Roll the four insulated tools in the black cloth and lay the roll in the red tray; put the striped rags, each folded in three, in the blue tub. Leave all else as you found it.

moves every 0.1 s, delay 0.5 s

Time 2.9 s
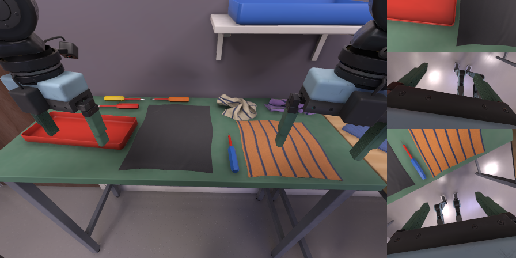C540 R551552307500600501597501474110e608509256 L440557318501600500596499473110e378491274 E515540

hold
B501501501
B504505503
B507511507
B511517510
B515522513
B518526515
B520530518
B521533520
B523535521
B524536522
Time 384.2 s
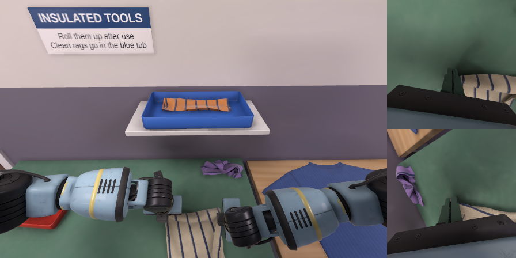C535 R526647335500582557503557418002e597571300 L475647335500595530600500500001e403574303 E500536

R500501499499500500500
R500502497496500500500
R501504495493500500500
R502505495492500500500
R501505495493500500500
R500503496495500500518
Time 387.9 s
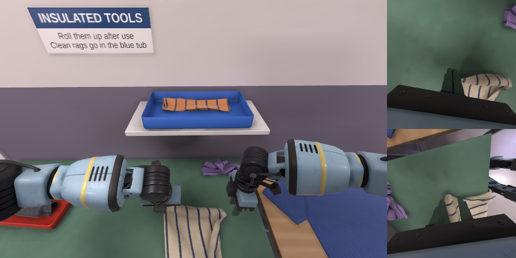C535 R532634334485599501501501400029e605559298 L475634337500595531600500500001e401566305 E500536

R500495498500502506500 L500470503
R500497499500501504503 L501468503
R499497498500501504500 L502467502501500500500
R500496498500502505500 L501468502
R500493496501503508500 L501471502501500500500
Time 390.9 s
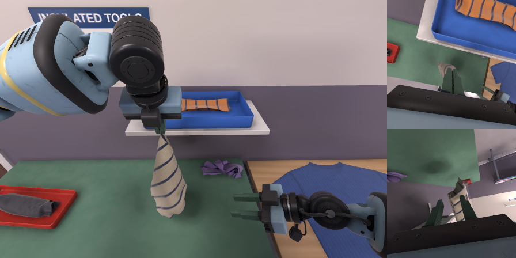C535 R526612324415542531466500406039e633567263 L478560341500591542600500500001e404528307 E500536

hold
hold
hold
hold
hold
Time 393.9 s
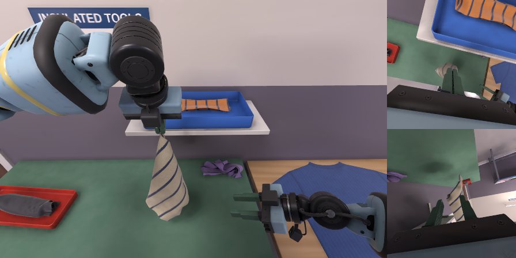C535 R526612324415542531466500406039e633567263 L478560341500591542600500500001e404528307 E500536

hold
hold
hold
hold
hold
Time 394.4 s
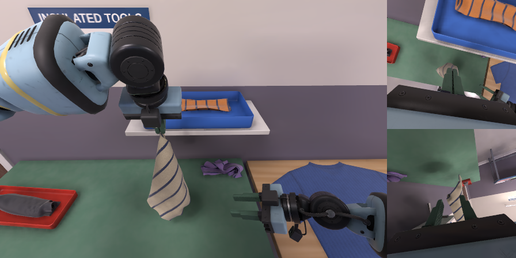C535 R526612324415542531466500406039e633567263 L478560341500591542600500500001e404528307 E500536

hold
hold
hold
hold
hold
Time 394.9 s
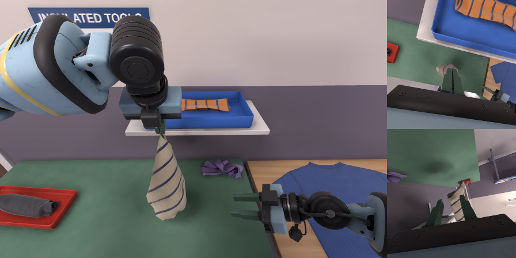C535 R526612324415542531466500406039e633567263 L478560341500591542600500500001e404528307 E500536

hold
hold
hold
hold
hold
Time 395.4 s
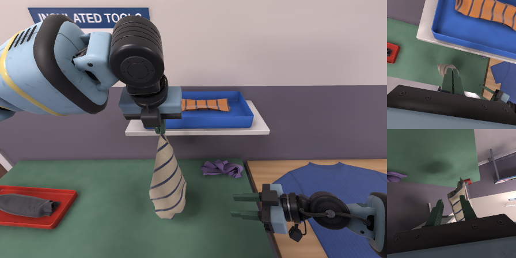C535 R526612324415542531466500406039e633567263 L478560341500591542600500500001e404528307 E500536

hold
hold
hold
hold
hold
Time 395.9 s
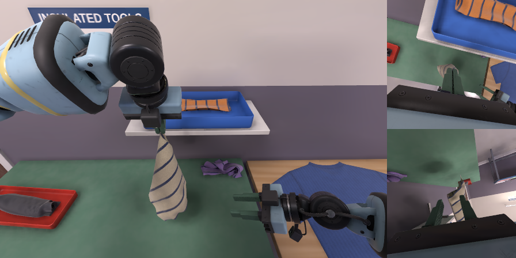C535 R526612324415542531466500406039e633567263 L478560341500591542600500500001e404528307 E500536

hold
hold
hold
hold
hold
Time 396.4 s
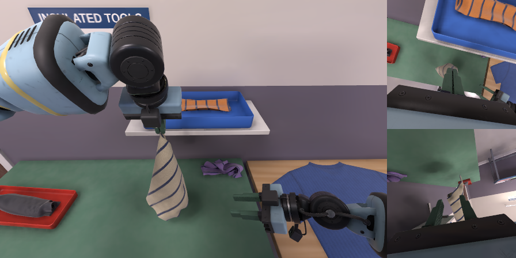C535 R526612324415542531466500406039e633567263 L478560341500591542600500500001e404528307 E500536

hold
hold
hold
hold
hold
hold
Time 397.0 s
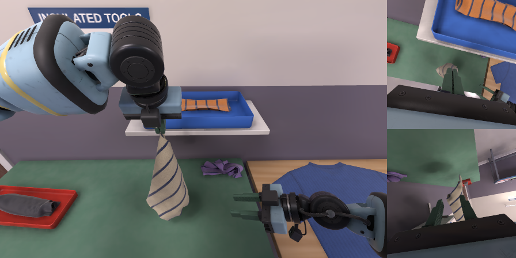C535 R526612324415542531466500406039e633567263 L478560341500591542600500500001e404528307 E500536

hold
hold
hold
hold
hold
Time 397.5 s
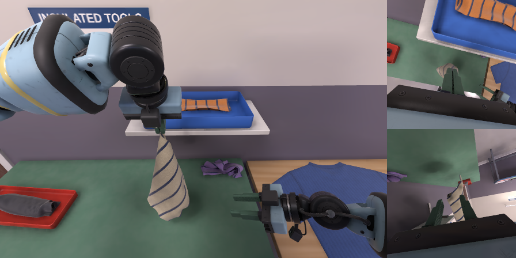C535 R526612324415542531466500406039e633567263 L478560341500591542600500500001e404528307 E500536

hold
hold
hold
hold
hold
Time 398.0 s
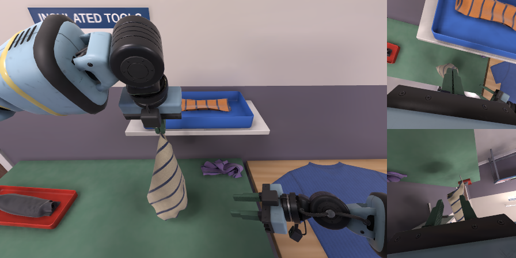C535 R526612324415542531466500406039e633567263 L478560341500591542600500500001e404528307 E500536

hold
hold
hold
hold
hold
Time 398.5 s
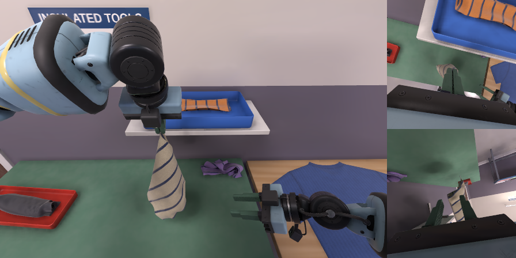C535 R526612324415542531466500406039e633567263 L478560341500591542600500500001e404528307 E500536

hold
hold
hold
hold
hold
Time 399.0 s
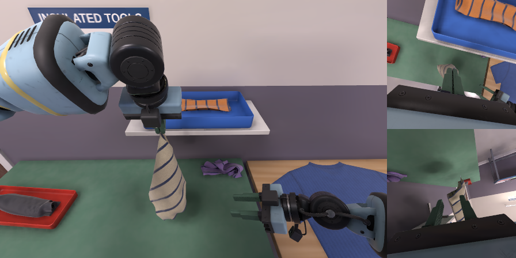C535 R526612324415542531466500406039e633567263 L478560341500591542600500500001e404528307 E500536

hold
hold
hold
hold
hold
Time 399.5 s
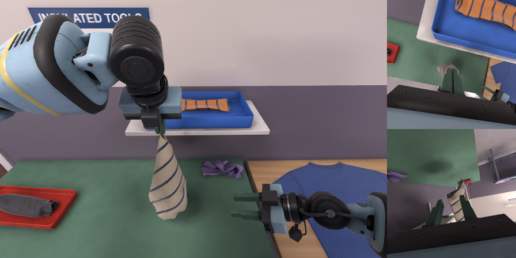C535 R526612324415542531466500406039e633567263 L478560341500591542600500500001e404528307 E500536

hold
hold
hold
hold
R498502501 L500501501501499500500
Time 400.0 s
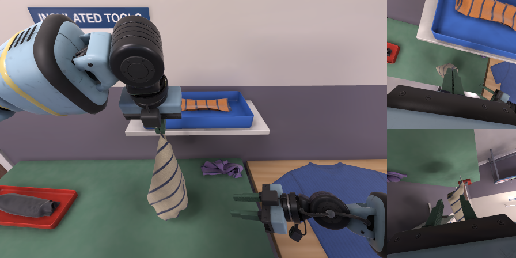C535 R526612324415542531466500406039e633567263 L478560341500591542600500500001e404528307 E500536

R496504503501500502500 L500503501501498500500
R493508505501501503500 L500506500500497500500
R490511507501501504497 L500508500500495500500
R489512508502500504500 L500508500500495500500
R489513509502501504500 L500509500500495500500
R489513509502501504500 L500509500500495500500
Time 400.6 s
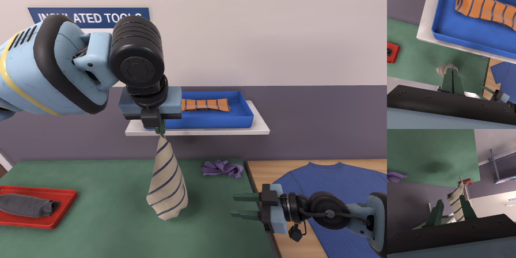C535 R526613324415542531466500406039e633568264 L478560341500591542600500501001e404528307 E500536

R489513508501501504497 L500509500500495500500
R489513508501501505500 L500509500500495500500
R488512509502501505500 L500509500500494500500
R488513508502501504500 L500509500500494500500e503498501
R489513508502501504497 L500509500500495500500e503494500
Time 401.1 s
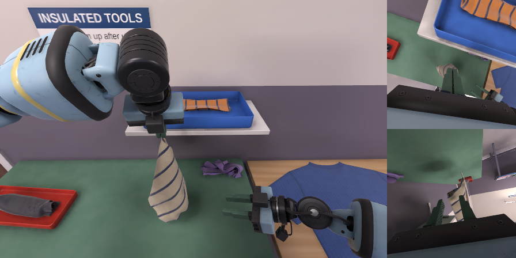C535 R521618328412536533465500406036e628577265 L478564341496591542600500509001e405529308 E500536

R489513508502501504500 L500508500500495500500
R489511508501501504500 L500507500500495500500
R492508507501500503500 L500506500
R495506504501500502500 L500505500500498500500
hold
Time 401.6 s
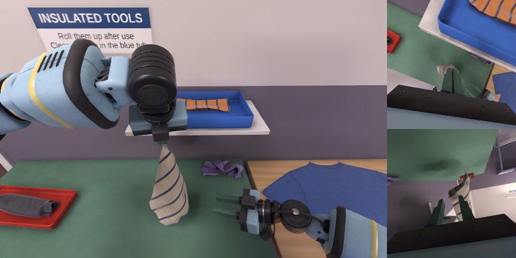C535 R514625332410527535464500407033e620591264 L478569341492591541598500519001e407531308 E500536

R499501500
hold
hold
hold
hold
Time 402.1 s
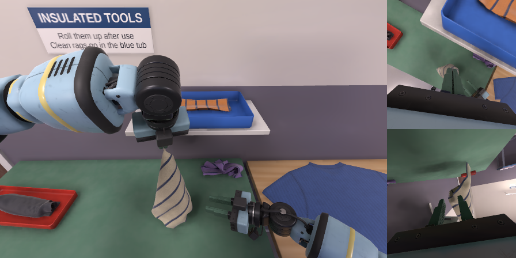C535 R510630336409521536463500407030e612602262 L478572341489591541597500526001e408531309 E500536

hold
hold
hold
hold
hold
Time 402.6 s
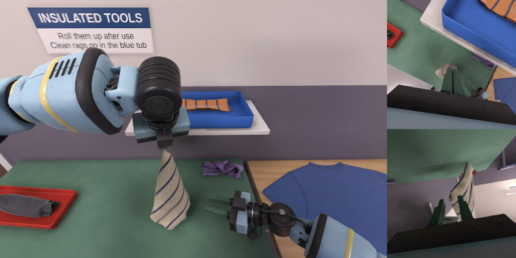C535 R510631336409521536463500407030e612602262 L478572341489591541597500526001e408531309 E500536

hold
hold
hold
hold
hold
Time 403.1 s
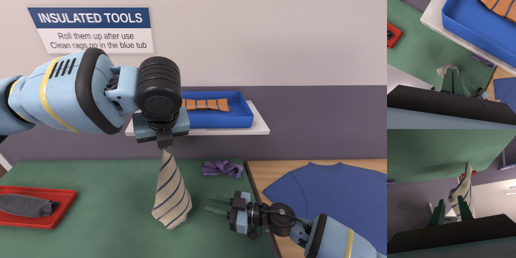C535 R510631336409521536463500407030e612602262 L478572341489591541597500526001e408531309 E500536

hold
hold
hold
hold
hold
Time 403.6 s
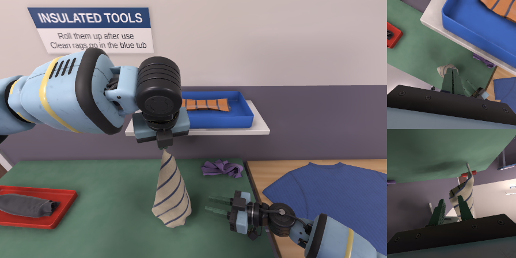C535 R510631336409521536463500407030e612602262 L478572341489591541597500526001e408531309 E500536

hold
hold
hold
hold
hold
